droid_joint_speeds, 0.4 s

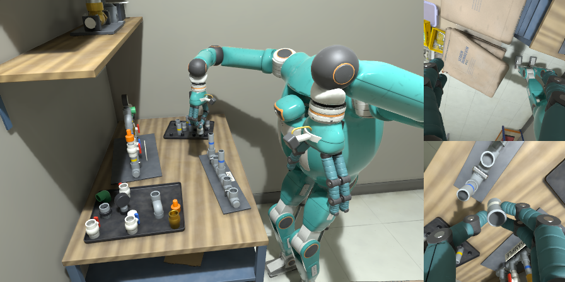R joints 82 66 -62 109 93 -94 29, 438 -212 214, 1 0 -100, 85 53 1, 13, tips 0 -15 144, 12 16 146, -12 15 146. L joints 89 91 -56 84 -77 111 -73, 428 467 378, 0 0 -100, 0 -100 0, 126, tips 0 75 145, 12 -74 147, -12 -74 147. Torso joints 482. Base. Camera 782 833 745, -31 -82 -49, -93 37 -3

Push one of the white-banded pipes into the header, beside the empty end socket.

[0.22, -0.59, -0.10, -0.02, -0.06, -0.05, 0.64, 1.00, 0.000, 0.000, 0.003, 0.000, 0.000, 0.000, 0.000, 0.000, 0.000, 0.00, 0.00, 0.00, 0.00, 0.00, 0.00, 0.00, 0.00, 0.000, 0.000, 0.000, 0.000, 0.000, 0.000, 0.000, 0.000, 0.000, -0.001, 0.000, 0.000, 0.000]
